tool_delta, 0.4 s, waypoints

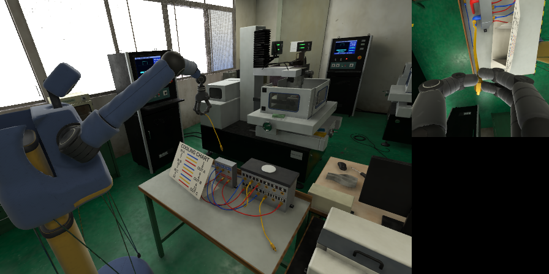R -52 442 1460, -1 100 2, -80 0 -59, 2, tips 0 -16 160, 15 5 161, -15 12 162. Base. Camera 1787, -3 40 92, 100 7 0

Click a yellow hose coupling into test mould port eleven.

R571499424500499516498t500515490i500488492m500484491 B500500500
